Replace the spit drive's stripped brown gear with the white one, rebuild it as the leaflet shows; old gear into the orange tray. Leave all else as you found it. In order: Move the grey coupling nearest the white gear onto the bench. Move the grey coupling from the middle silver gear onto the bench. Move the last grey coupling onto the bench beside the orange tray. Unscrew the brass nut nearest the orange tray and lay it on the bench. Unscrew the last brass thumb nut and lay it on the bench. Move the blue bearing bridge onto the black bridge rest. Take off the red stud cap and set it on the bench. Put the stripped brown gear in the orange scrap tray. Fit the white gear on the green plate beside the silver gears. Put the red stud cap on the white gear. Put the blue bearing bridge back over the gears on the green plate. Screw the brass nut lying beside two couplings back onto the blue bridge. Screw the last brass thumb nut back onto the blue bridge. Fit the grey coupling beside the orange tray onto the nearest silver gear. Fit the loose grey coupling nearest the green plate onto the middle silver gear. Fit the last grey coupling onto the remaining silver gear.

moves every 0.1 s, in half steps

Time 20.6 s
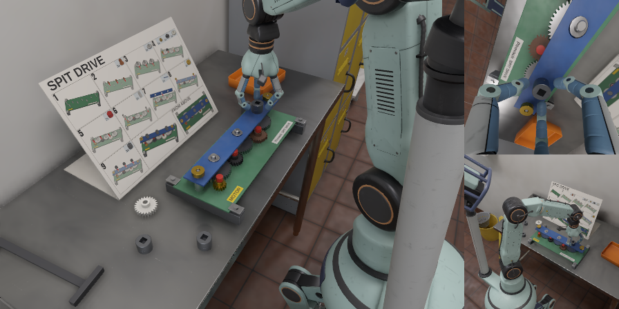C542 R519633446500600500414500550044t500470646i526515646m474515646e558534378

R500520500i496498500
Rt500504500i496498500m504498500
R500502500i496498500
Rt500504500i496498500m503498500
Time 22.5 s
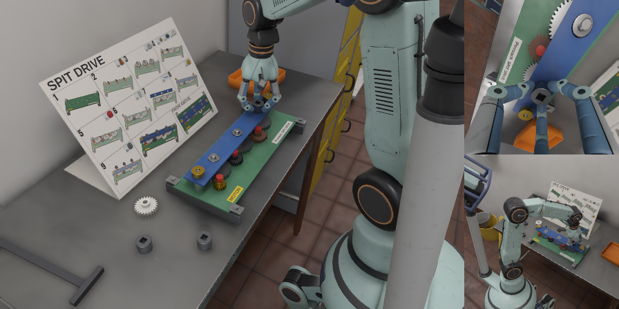C542 R519635446500600500414500550026t500479645i517510646m481511646e557534378

R500486500
R500474500
R500466500
R500460500
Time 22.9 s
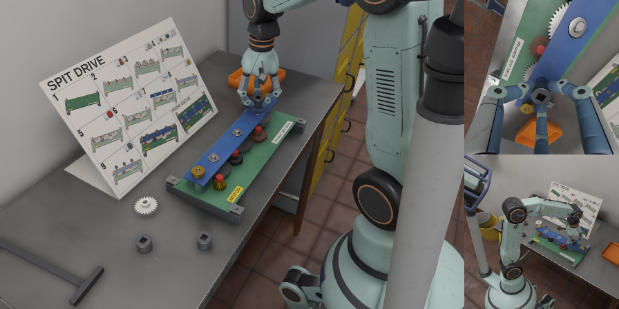C542 R519630446500600500414500550026t500479645i517510646m481511646e558533377

R500456500
R502460501
R506460507
R512474518i478488488m521486487
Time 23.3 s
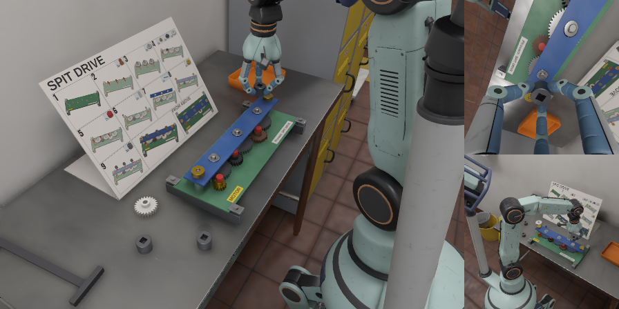C542 R520622447500600500414500550026t500479645i517509645m481511646e559533375

R526496541
R541514560
R548528573
R551536579
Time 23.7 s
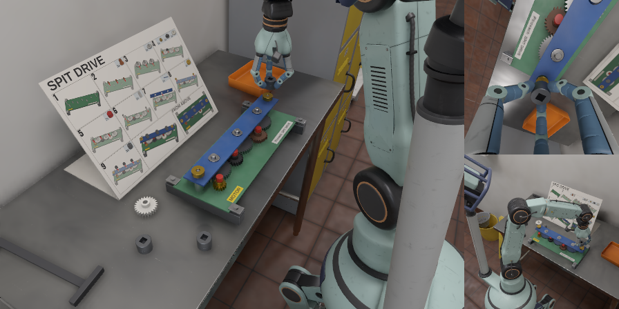C542 R529625461500600499414500550026t500479645i516510646m481510646e558535382

R551540579
R553542580
R555540580
R553540580
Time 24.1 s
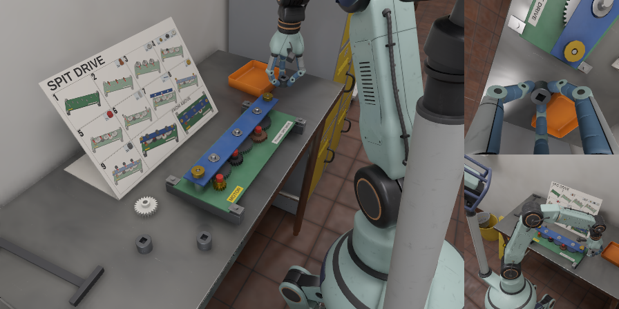C542 R540634478500600499414500550026t500479645i516510646m481510646e557541397

R551544579
R551548577
R542554564
R534558550
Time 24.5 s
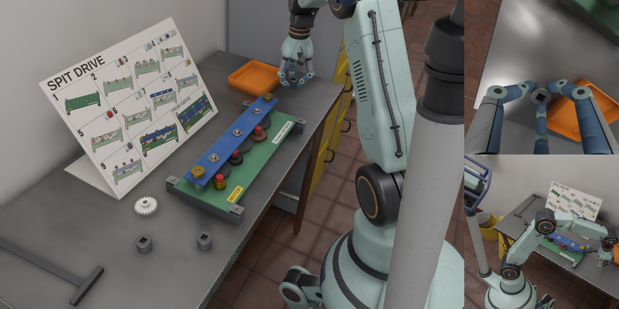C542 R550645494500600499414500550026t500479645i516510646m481510646e559549413

R519552528
R507540511
R500530502
R500522500t500513494i484490491m517489491
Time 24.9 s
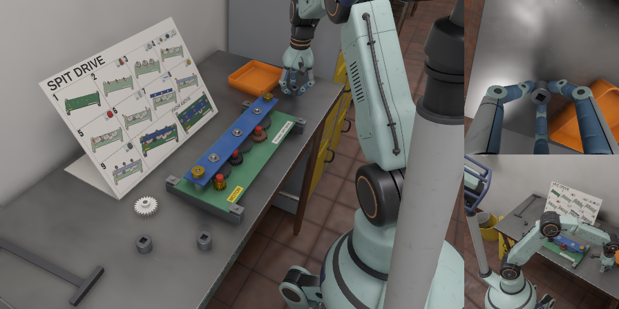C542 R552654496500600500414500550026t500479645i516510646m481510646e559554418

R500512498t500505498i494497497m506496497
Rt500499500i501501500m499500500
Rt500497500i502502500m497502500
Rt500495500i504502500m496502500
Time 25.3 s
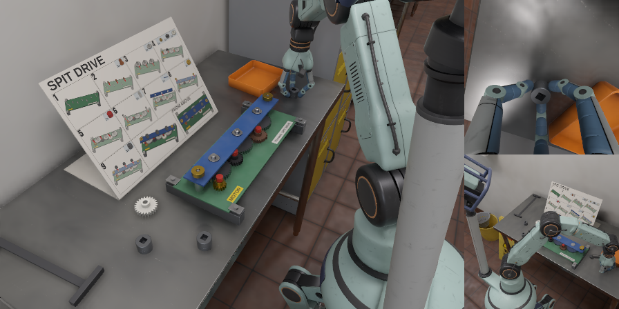C542 R552655496500600500414500550031t500476646i519511646m478512646e559554419

Rt500491500i510505500m493504500
Rt500494500i509504500m495504500
Ri506503500
Rt500499500
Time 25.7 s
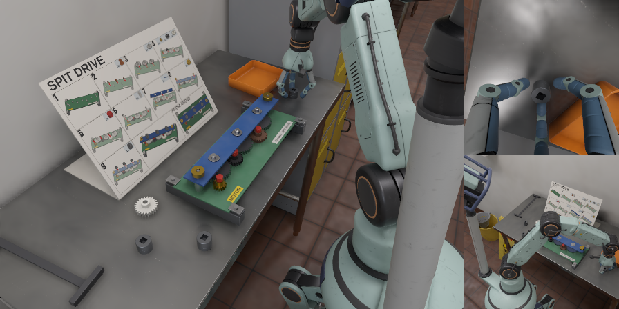C542 R552655496500600500414500550047t500468647i527516646m473516646e559554419

Rt500499501
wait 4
R500502500
hold
hold
hold
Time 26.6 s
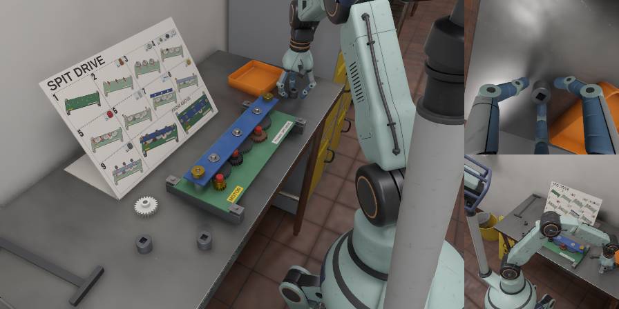C542 R552655496500600500414500550047t500468647i527516646m473516646e559554419

R500488500500502500500
R500474500500512500500
R494460493500546500500t500506498i494497498m506496498
R488454484500582500500t500502500i498499501m502499501
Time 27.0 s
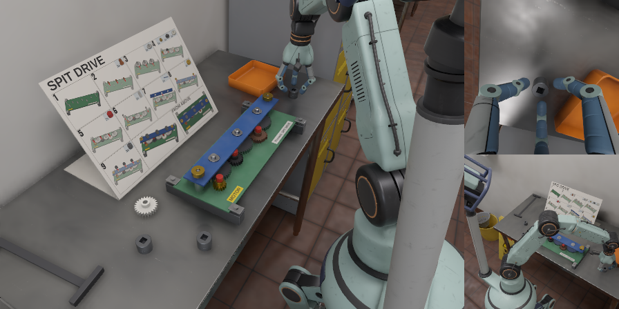C542 R551648495500600500429500570042t500471646i525514645m475514645e559552417

R482456475500600500500t500507498i492495498m508495498
R478462466500602500500t500499501i501501501m499501501
R475466463500604498500
R473470461500604498500
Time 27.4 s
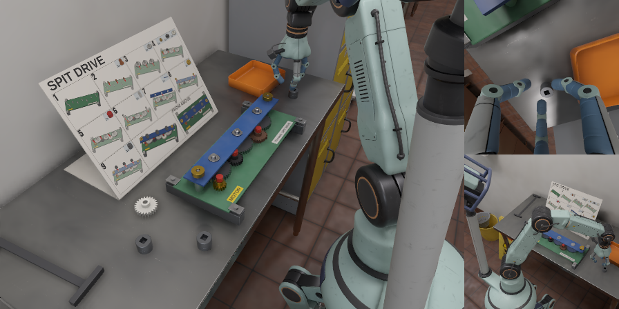C542 R546640488500600500498500600041t500471646i524514646m476514646e558547409

R472474459500602500500
R470476458500604500500
R470478458500604500500
R470478458500604500500
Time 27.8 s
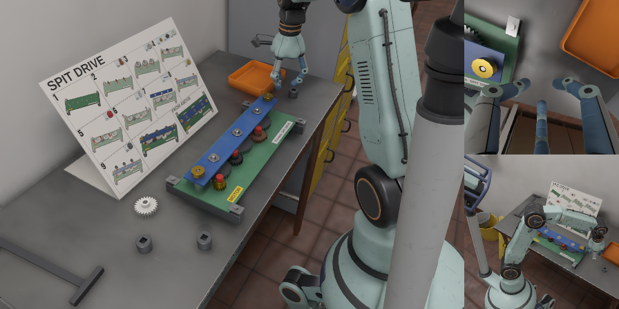C542 R540635478500600501569499572042t500471647i525515646m475515646e557542400

R472476457500602500500
R472476457500604500500
R472478457500604500500
R470478458500604500500
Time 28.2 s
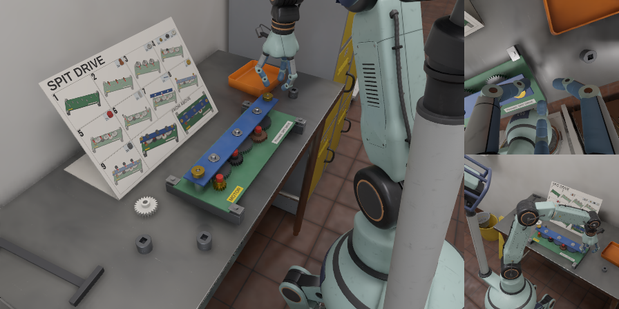C542 R533630469500600501600500503042t500471647i525515646m475515646e556538392

R470478458500604500500
R472484459500600500500
R478496468498582500500
R485506479498562500500
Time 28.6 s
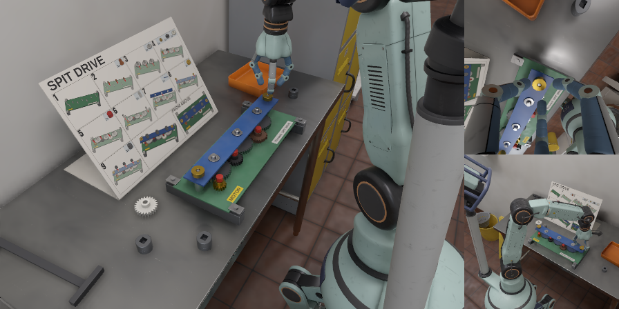C542 R528628461500600500579500439042t500471647i525515646m475515646e557536385

R491508490500532500500
R497502497500510500500
hold
hold
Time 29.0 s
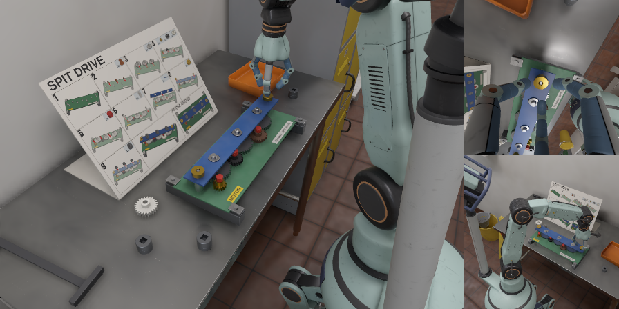C542 R527628460500600500573500432042t500471647i525515646m475515646e557536384

hold
R500508500
R498516500
R498524500
R500530500t500505500i496498500m504498500
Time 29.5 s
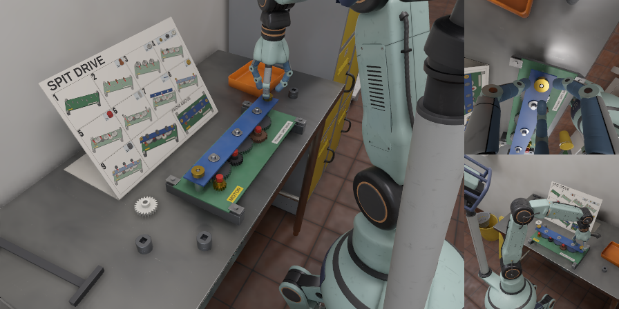C542 R527631460500600500573500432042t500471647i525515646m475515646e556536386

R500526500
R500520500t500505500i496497500m504497500
Rt500505500i496497500m504497500
Rt500505500i496497500m504497500
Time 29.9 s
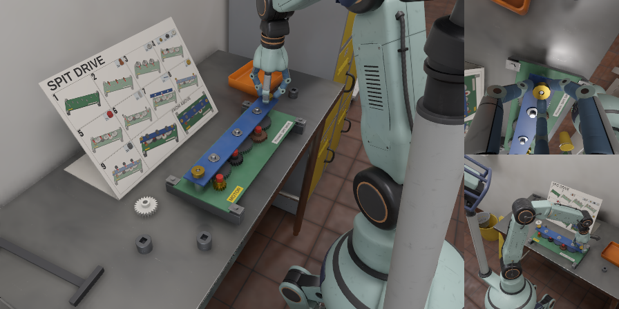C542 R527636460500600500573500432032t500477647i521512646m479512646e555537387

Rt500505500i496498500m504498500
Rt500501500i496498500m504498500
Ri500501500m504498500
Rt500507497i493496497m507496497
Rt500514494i485491492m514492492
hold
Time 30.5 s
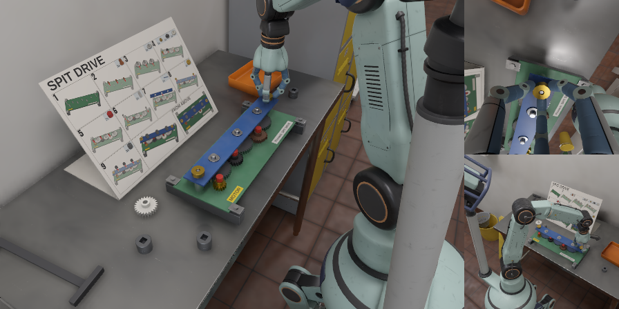C542 R527636460500600500573500432024t500480647i518510646m484510646e556537387

hold
R500500500500450500500
R500500500500402500500
R502500500500384500500t500513494i486491492m514492492
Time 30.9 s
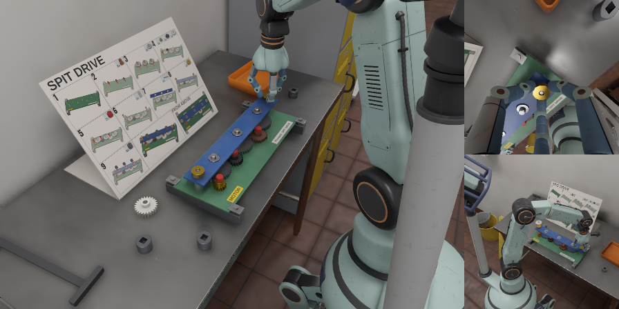C542 R527636460500600500596500473024t500480647i517510646m483510646e555537387

R502500500498382500500t500514493i484490491m516491491
R500500500498384500500t500516493i482489490m518490490
R500500500499382502500t500517492i481488489m519489489
R502498500500380502500
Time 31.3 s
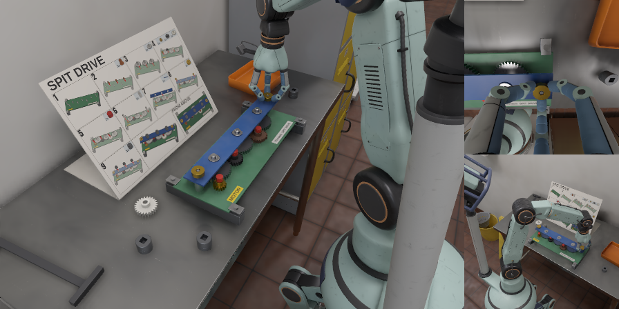C542 R527636460500600500582500558023t500481646i517510646m484510646e555537387

R502500500500382500500
R500500500500382500500
R500498502498382500500
R500498502498380500500
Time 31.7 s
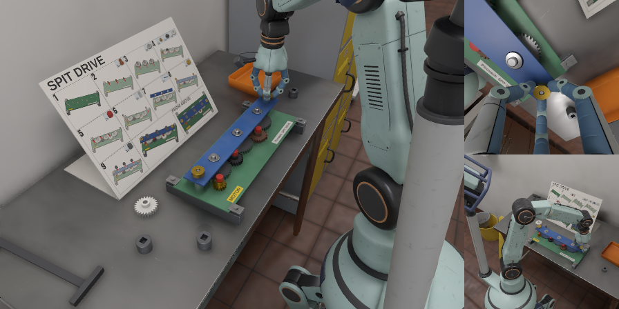C542 R527636460500600500506500600023t500481646i517510646m484510646e555537387

R500500502500382500500
R500500502500384500500
R500500500498382500500
R500500502498382500500
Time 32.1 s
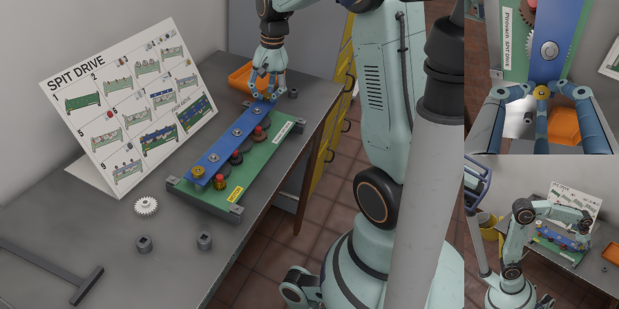C542 R527636460500600500427500568023t500481646i517510646m484510646e555537387

R500500502500382502500
R500498500500380502500
R500498500500382500500
R500500500500382500500
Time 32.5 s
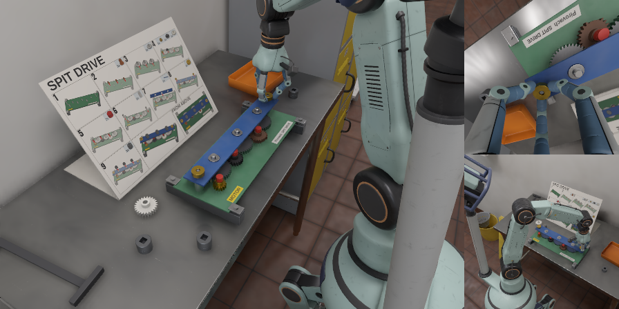C542 R527636460500600500401500486023t500481646i517510646m484510646e556537387

R500500500500382500500
R500498500500382500500
R500500500498382500500
R500500500498380500500
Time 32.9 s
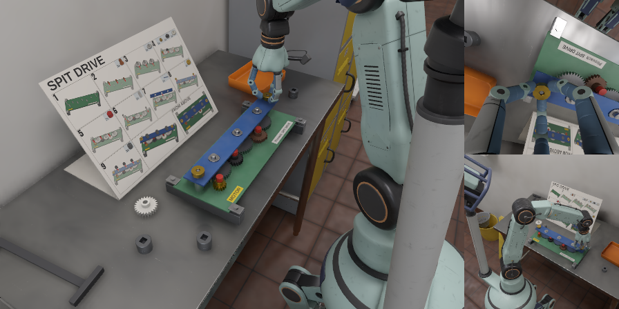C542 R527636460500600500449500414023t500481646i517510646m484510646e556537387

R500498500500390500500t500512494i485491492m514491492
R500498500500432500500t500504499i495497498m505497498
R500500500500476500500t500499500i501500500m499500500
Rt500497500i503501500m498502500
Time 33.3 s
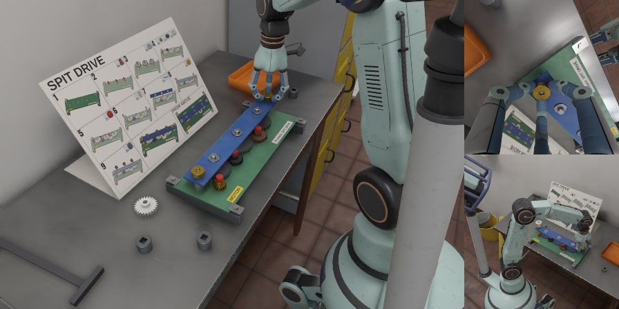C542 R527636460500600500489500401026t500479647i518511646m482510646e555537387

Rt500495500i504502500m496503500
Rt500494500i505503500m495503500
Rt500496500i503502500m496502500
hold
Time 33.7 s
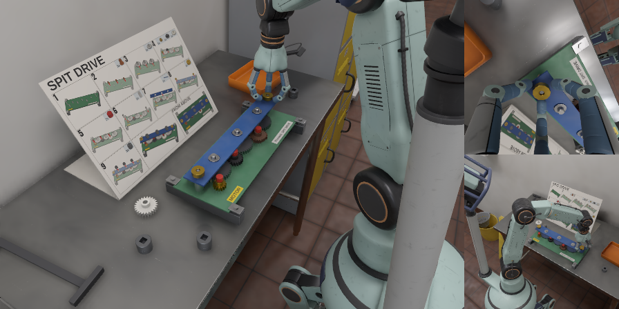C542 R527636460500600500488500401037t500473647i523513646m477513646e555537387

R500500500500508500500
R500500500500550500500
R500500500500594500500
R500500500500614500500
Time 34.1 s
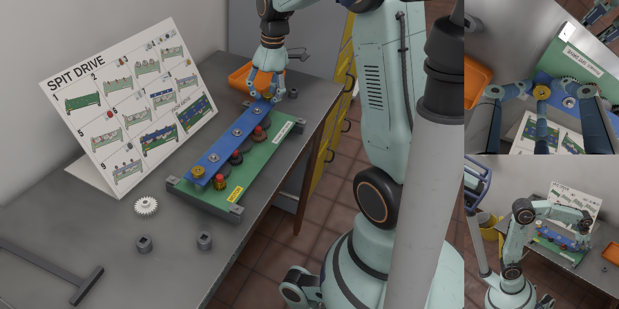C542 R527636460500600500444500417037t500473647i523513646m477513646e556537387

R500500500502618500500
R500500500501618498500
R500500500500618500500
R499500502500616500500
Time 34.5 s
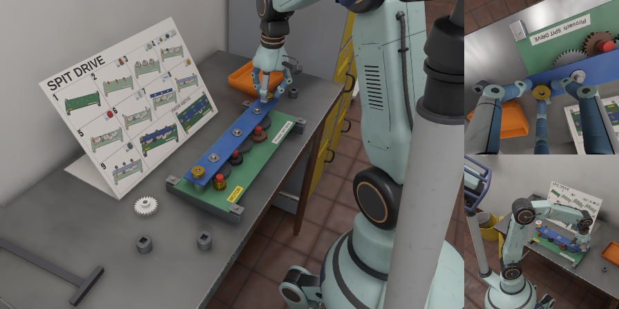C542 R527636460500600500400500491037t500473647i523513646m477513646e556537387

R500500500500618500500
R500500500500618500500
R500500500500618500500
R500500500500618498500
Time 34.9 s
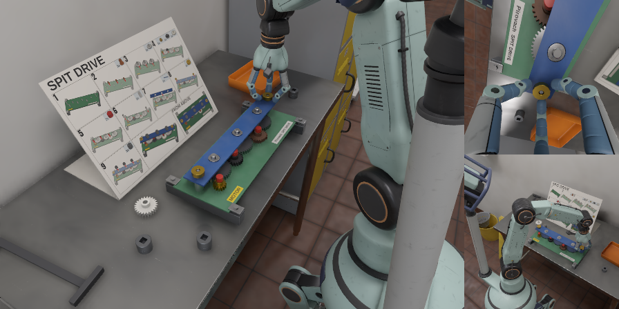C542 R527636460500600500431500572037t500473647i523513646m477513646e556537387

R502500500500618498500
R502500500502616500500
R500500500502618500500
R500500500500618500500
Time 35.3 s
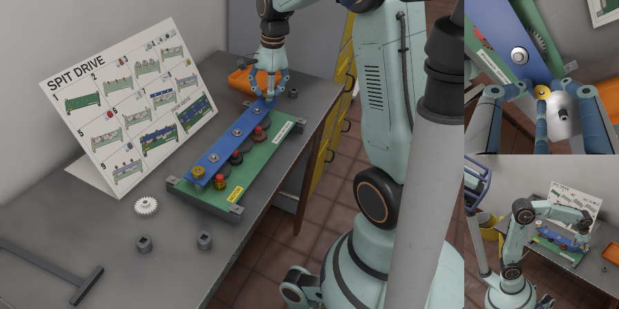C542 R527636460500600500512500599037t500473647i523513646m477513646e556537387

R500500500500618500500
R500500500502616500500
R500500500502618500500
R500500500500618500500
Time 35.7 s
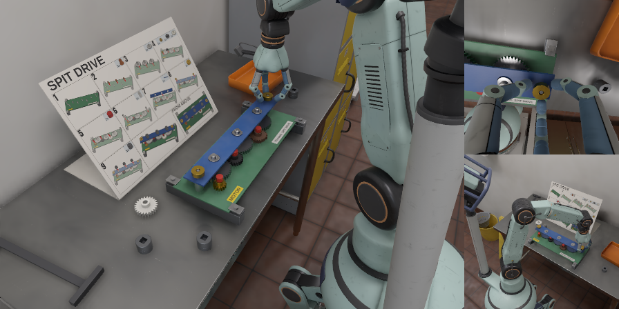C542 R527636460500600500585500553037t500473647i523513646m477513646e556537387

R500500500500616500500
R500500500500618498500
R500500498500618498500t500505500i496498500m504498500
R500500500502618500500
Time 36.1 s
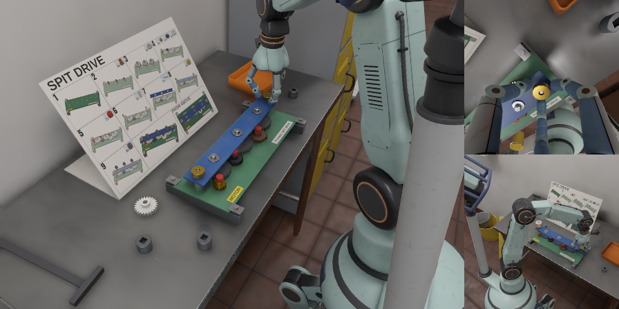C542 R527636460500600500594500467034t500476647i521512646m478512646e555537387

R500500500502610500500t500505500i496498500
R500500500500568500500t500505500i496498500m504498500
Rt500501500i496498500m504498500
Ri496497500m504498500
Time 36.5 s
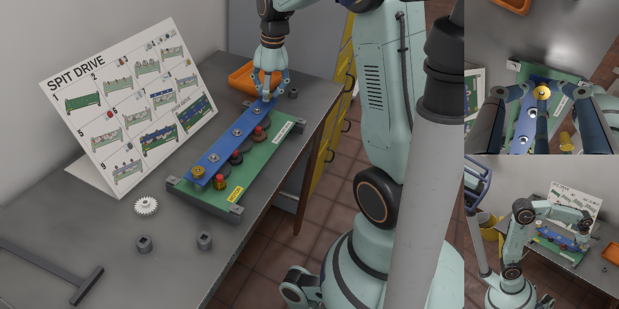C542 R527636460500600500573500432027t500478647i518511647m482511647e556537387

Rt500505498i496498498m503498498
R500500500500492500500t500512495i489494494m511494494
R500500500500452500500t500518492i482490489m518490489
R500500500500406500500t500518492i481489489m519489489
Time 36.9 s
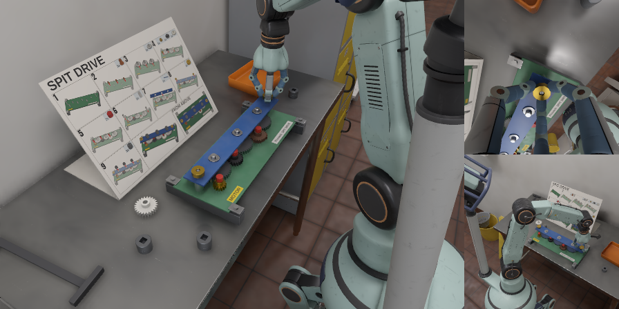C542 R527636461500600500588500453023t500480646i516510646m482510646e556537387

R500498500500384500500i482488489
R502498500500384500500m519490489
R502498500498384500500m520490489
R502498500498382500500
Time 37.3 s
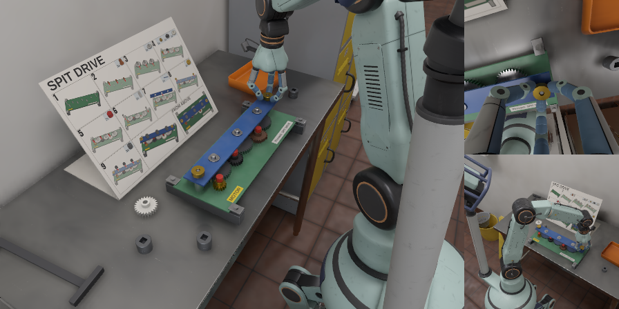C542 R527636460500600500592500538023t500481647i516510646m483509646e555537387

R502498500500382502500
R502498500500382502500
R502498500500380500500
R500498502500384500500
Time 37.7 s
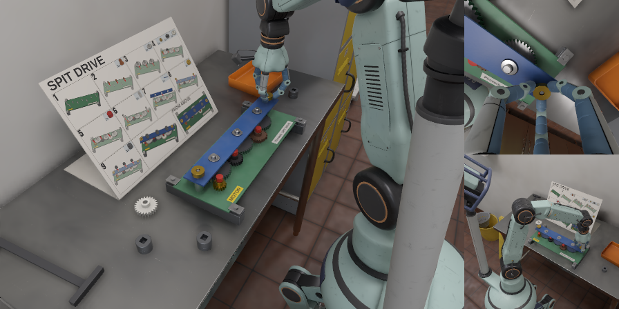C542 R527636460500600500528500596023t500481647i516510646m483509646e556537387

R500498502498382500500
R500498502498382500500
R500498502500382500500
R500498502500380502500
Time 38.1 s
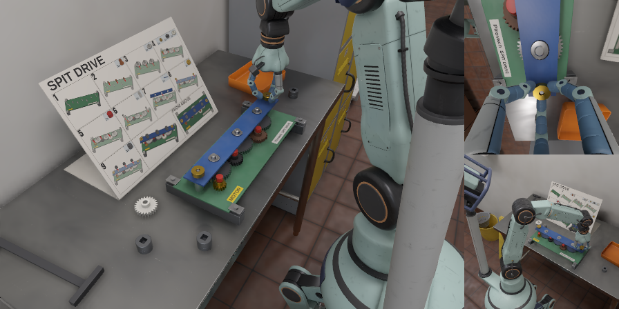C542 R527636460500600500443500582023t500480647i516510646m483509646e556537387

R500498502500380502500
R500498502500382500500
R500498500500384500500
R498498500500384500500
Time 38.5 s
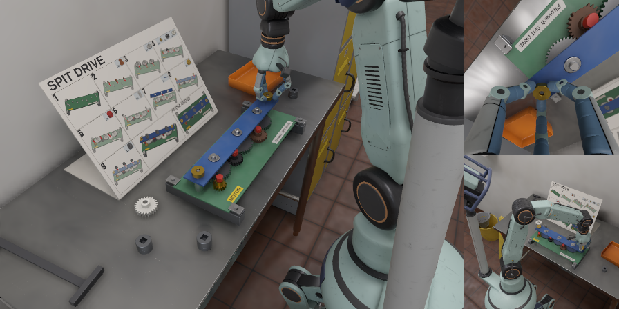C542 R527636460500600500400500508023t500481647i517510646m483510646e556537387

R500498500500382500500
R500498500498382500500
R498498500498382500500
R500498500500380502500
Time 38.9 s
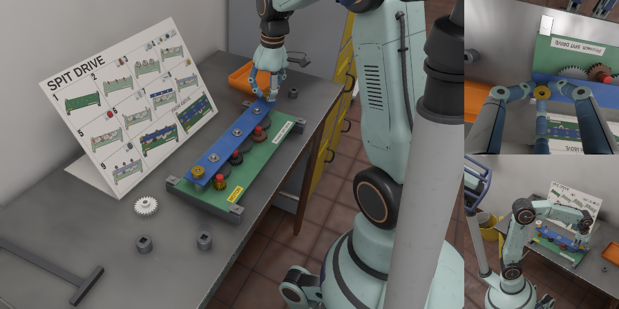C542 R527635460500600500431500428023t500481647i517510646m483510646e555537387

R500498500500382502500
R500498500500390500500t500513494i486491492m514492492
R500498500500434500500t500504498i495497498m505497498
R500498498500476500500t500499500i501500500m499500500
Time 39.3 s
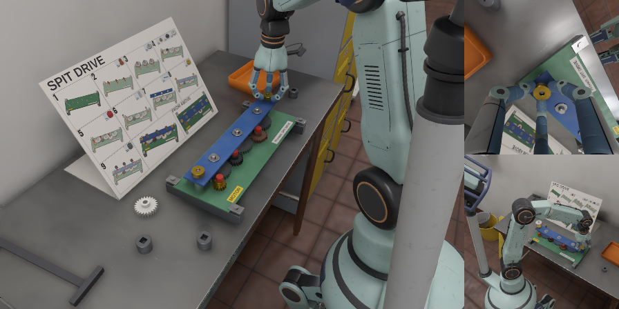C542 R527635460500600500487500401025t500480647i517511646m482510646e556537387

Rt500497500i503501500m498502500
Rt500495500i504502500m496503500
Rt500495500i505503500m495504500
Ri504502500m497502500
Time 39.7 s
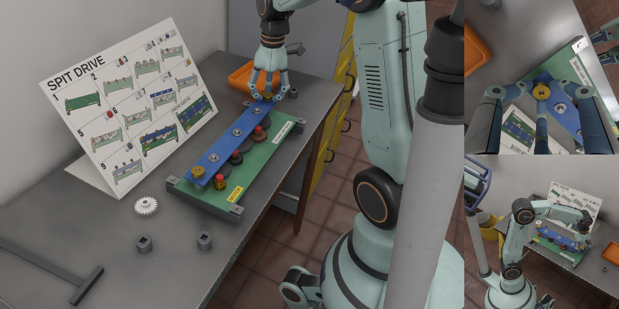C542 R527635460500600500488500401035t500474647i521513646m478513646e556537387

hold
R500500500500508500500
R500500500500550500500
R500500500500594500500
